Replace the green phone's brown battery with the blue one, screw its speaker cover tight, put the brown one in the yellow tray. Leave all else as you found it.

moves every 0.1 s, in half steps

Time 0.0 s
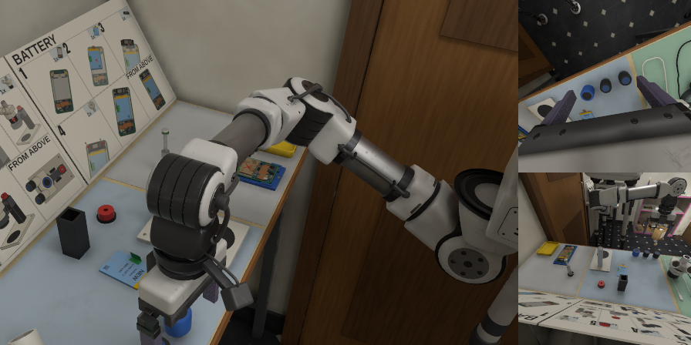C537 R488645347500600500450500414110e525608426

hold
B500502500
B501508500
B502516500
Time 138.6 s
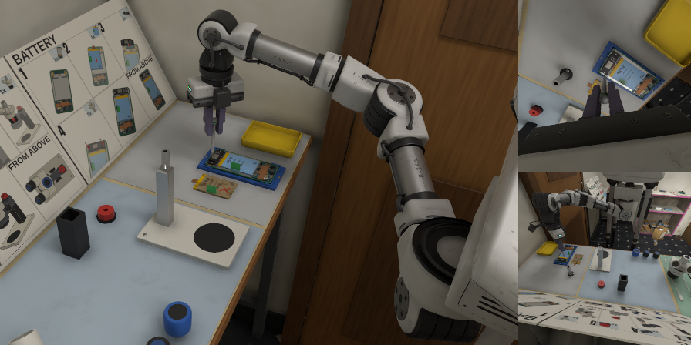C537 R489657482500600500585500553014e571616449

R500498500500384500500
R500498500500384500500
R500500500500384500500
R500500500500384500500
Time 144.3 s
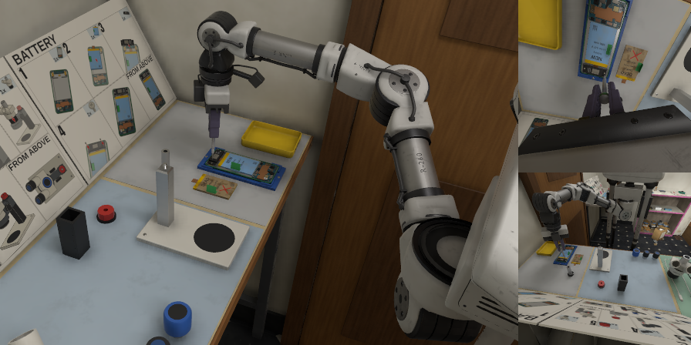C537 R489658482500600500519500402014e571607446

R500500500500420500500
R500500500500398500500
R500498500500386500500
R500498500500384500500
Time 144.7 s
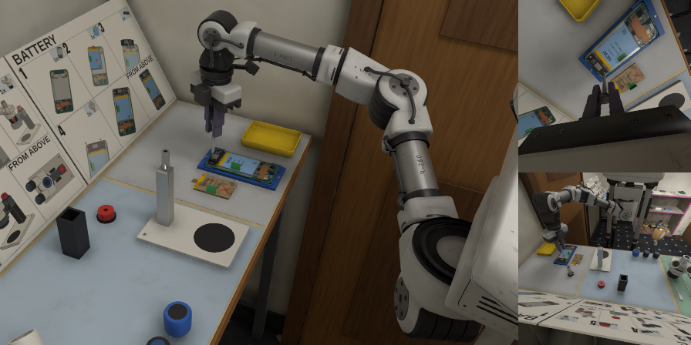C537 R489657482500600500577500436014e571610447

R500500500500384500500
R498500500500384500500
R500500500500384500500
R500500500500384500500
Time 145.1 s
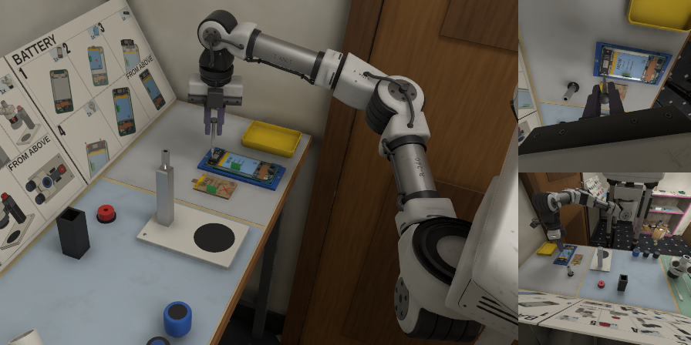C537 R489657482500600500599500516014e571614449

R500498500500384500500
R500500500500384500500
R500498500500384500500
R500500500500384500500
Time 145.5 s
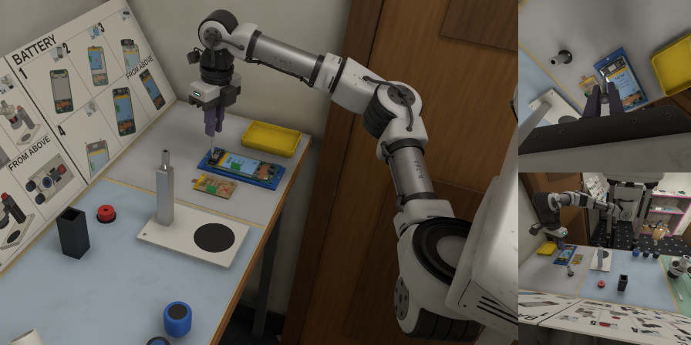C537 R489657482500600500553500585014e571617450

R498500500500384500500
R500500498500384500500
R500498500500384500500
R500498500500384498500
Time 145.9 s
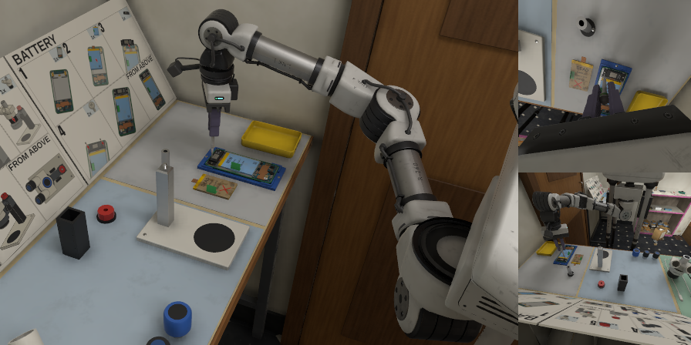C537 R489657482500600500471500596014e571620451

R500500500500384498500
R500500500500384500500
R500500500500384500500
R500500500500384500500e502488498
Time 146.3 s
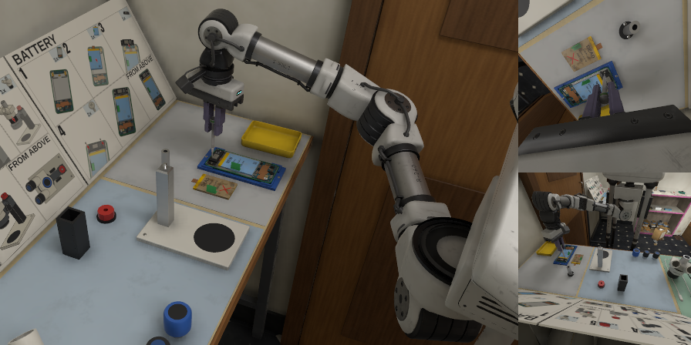C537 R489657482500600500409500542014e570622451

R500500500500384500500
R500498500500384500500
R500500500500384498500
R500500500500390498500
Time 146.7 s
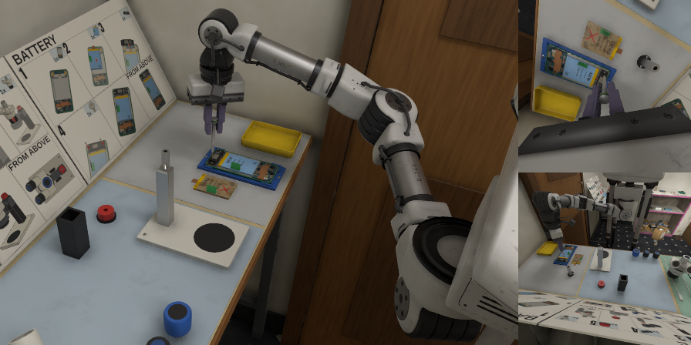C537 R489657482500600500409500459014e570622451

R500498500500412500500
R500498500500438500500
R500500500500466500500
hold
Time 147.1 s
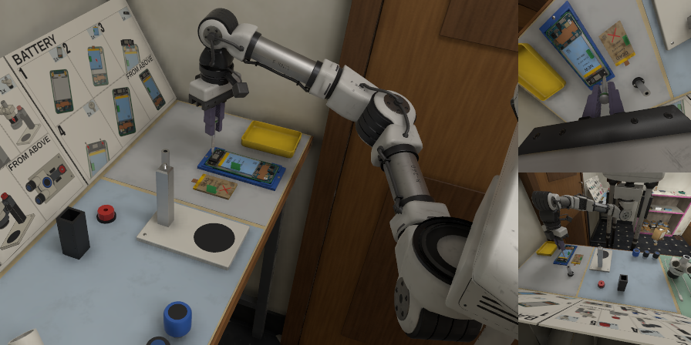C537 R489657482500600500438500421014e570623451

hold
hold
hold
R500508500
R498514500
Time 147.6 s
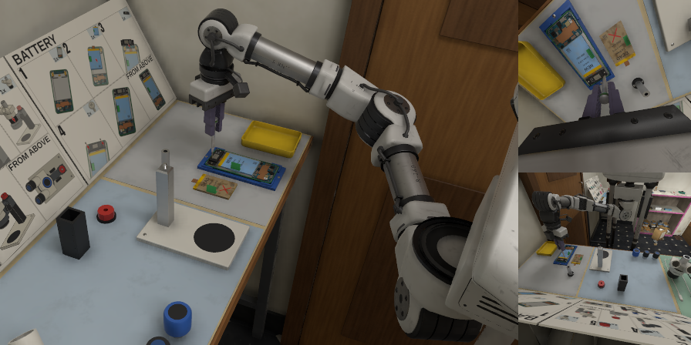C537 R489657482500600500439500421014e570623452

R498516500
R500512500500502500500
R500506500500524500500
R500504500500550500500
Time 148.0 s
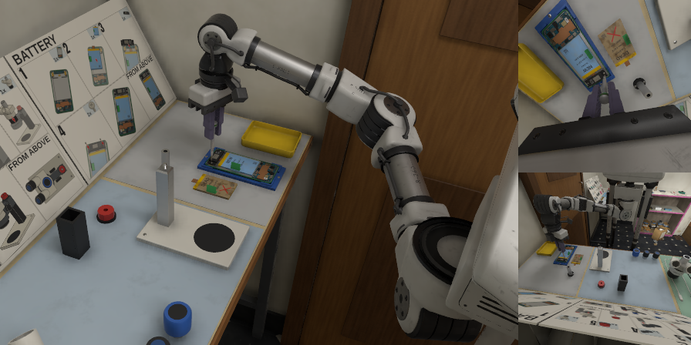C537 R489659482500600500430500429014e571624452

R500504500500580500500
R502504500498602500500
R502504500498614500500
R500504502498618498500
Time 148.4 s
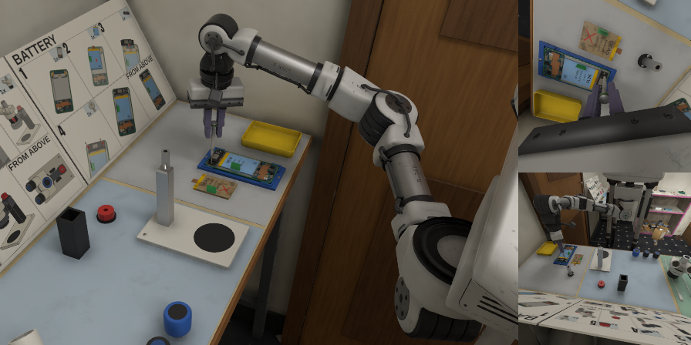C537 R489659482499600500401499484014e571623451

R500504500500618498500
R502504500500616500500
R502504500500616500500
R502504500500618500500
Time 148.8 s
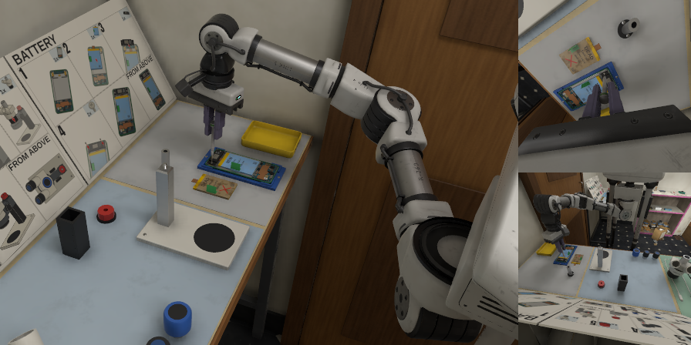C537 R489659482499600500423499563014e572620451

R500506500500618498500
R500506500500618498500e499478492
R500506500498616498500
R502506500500616500500
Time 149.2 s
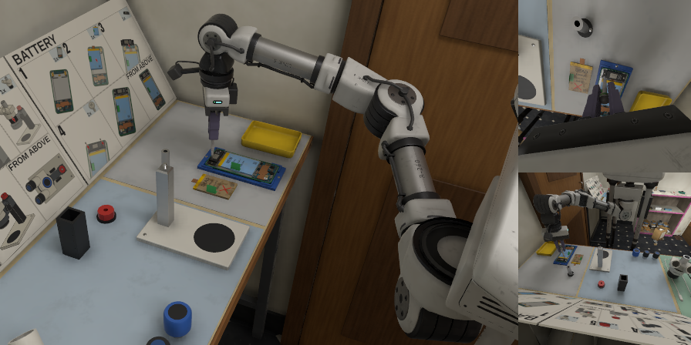C537 R489659482500600500507500600014e572615449

R502506500500618500500
R500506500500618498500
R500506500500618498500
R500506500500618498500
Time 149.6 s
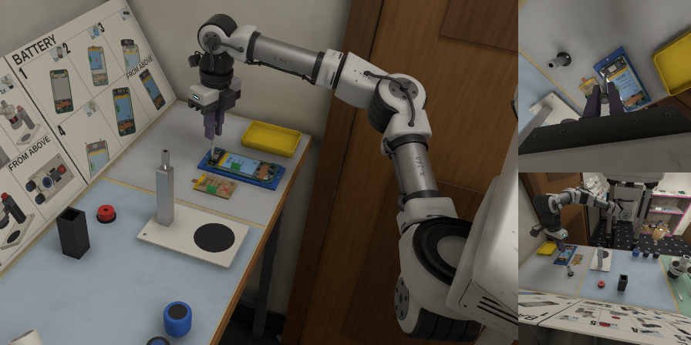C537 R489659482500600500573500569014e572612448

R502506500500616500500
R500506500500616500500e500504502
R500506500500618500500
R500506502498618498500
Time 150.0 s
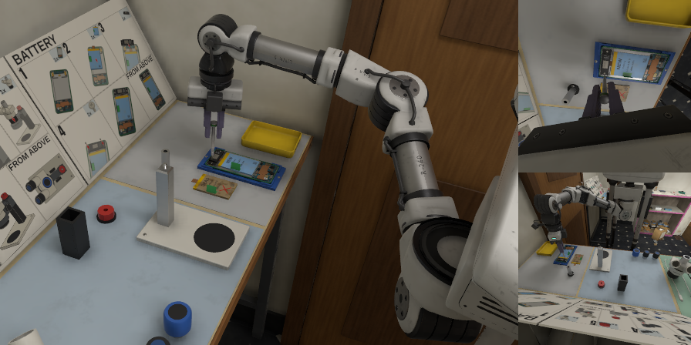C537 R489659482500600501600500491014e572611447

R500506502500618500500e498506502
R500506500500618498500
R500506500500616500500
R500506500500612500500
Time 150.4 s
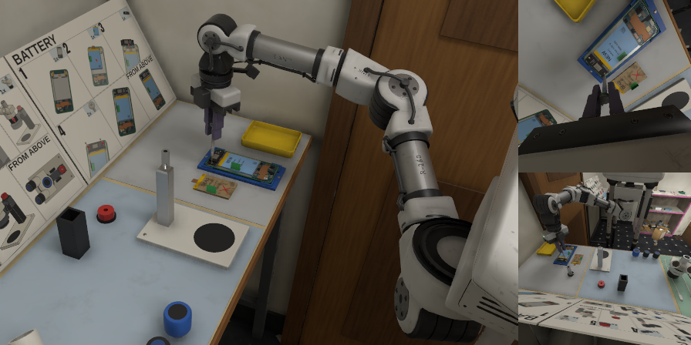C537 R489659482500600500559500419014e571609447

R502506500500590500500
R500504500500564498500
R500498500500534498500
R500490500500508498500
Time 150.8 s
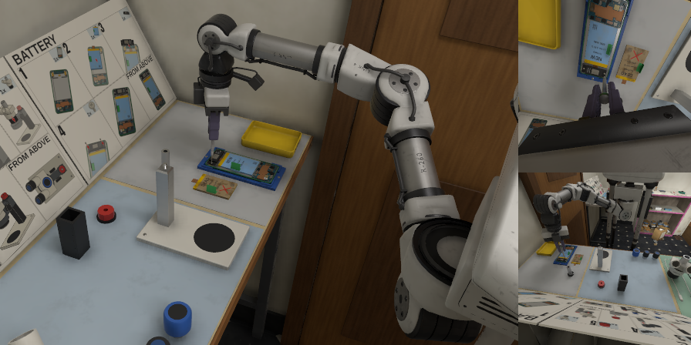C537 R489659482500600500514500401014e571607445

R500488500500478500500
R500492500500452500500
R500498500500422500500
R500500500500398500500
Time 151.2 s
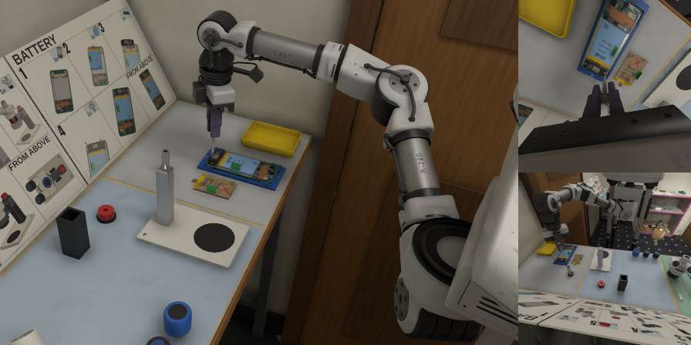C537 R489658482500600500545500411014e571608446

R500500500498386500500
R500500502500384500500
R500500500500384500500
R500500500500384500500
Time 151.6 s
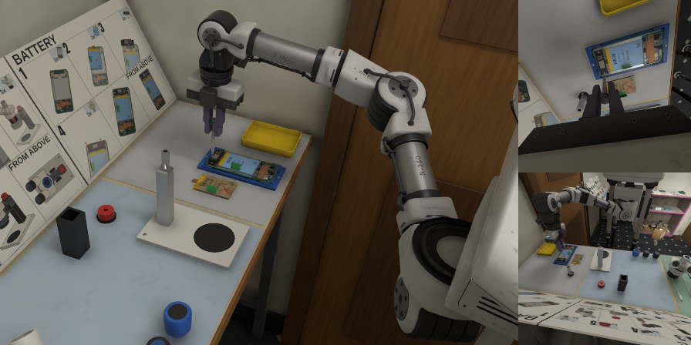C537 R489658482500600500597500474014e571612448

R500500500500384500500
R500498500500384500500
R500498500500384500500
R500500500500384500500
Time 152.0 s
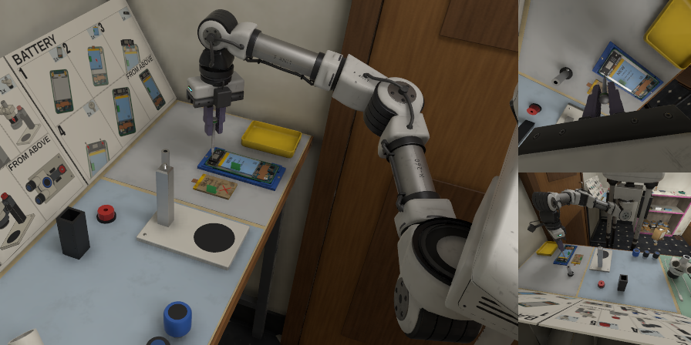C537 R489657482500600500583500556014e571615449

R500500500500384500500
R498498500500384500500
R498500500500384500500
R500500500500386500500
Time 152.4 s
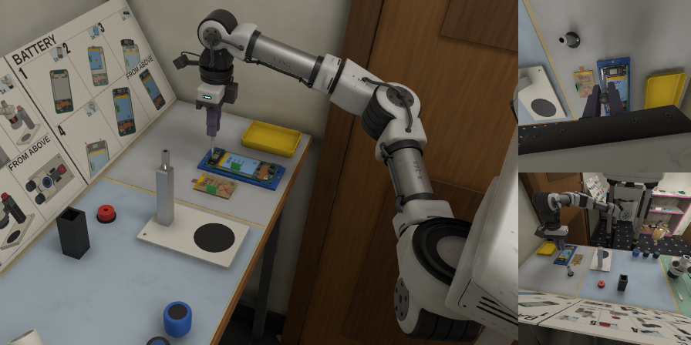C537 R489657482500600500513500599014e571618450

R500500500500384500500
R500500500500384500500
R500500500500384500500
R500498500500384498500
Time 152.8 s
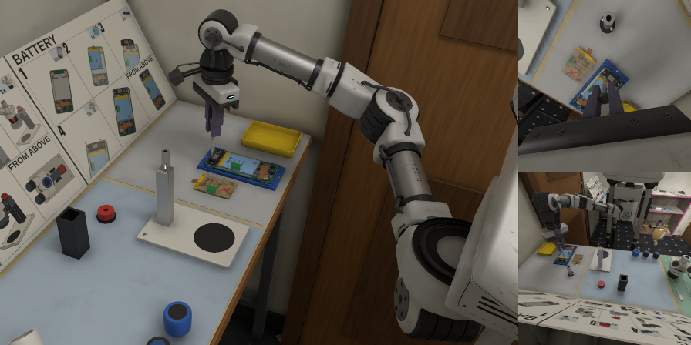C537 R489657482499600500427499568014e571622451

R500498500500384498500
R500500498500384500500e498494500
R500500500498384500500e503484496
R502498500500384500500
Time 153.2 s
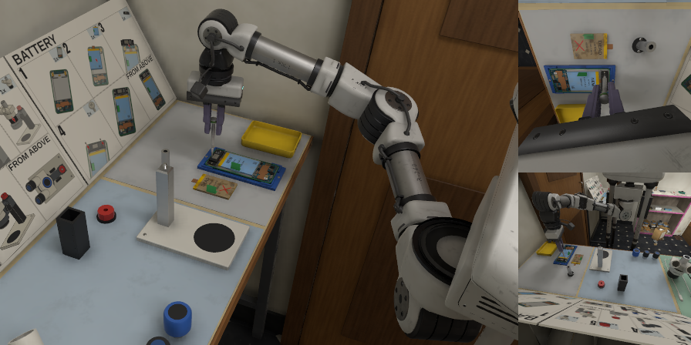C537 R489657482500600500400500500014e571620451

R500500500500386500500
R500500500500390500500
R498498500500410500500
R500500500500436500500
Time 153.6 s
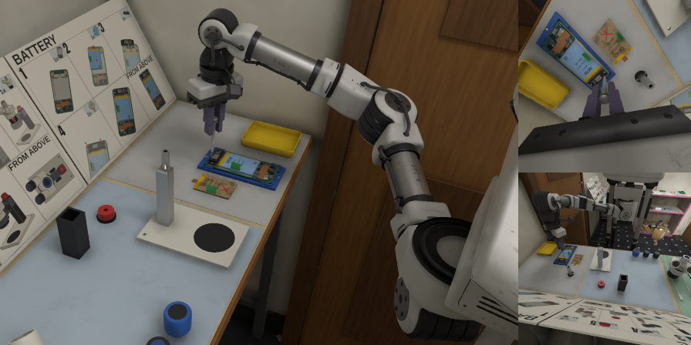C537 R489657482500600500428500431014e570622451

R500500500500466498500
hold
hold
hold
hold
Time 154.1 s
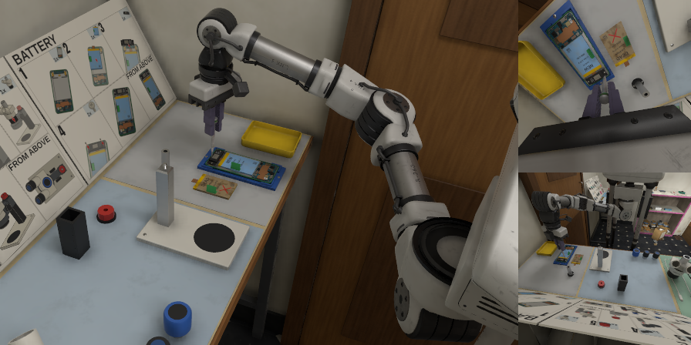C537 R489657482501600500439500421014e570622451

R500508500500500502500
R502516500
R502518502
R500514500500504500500
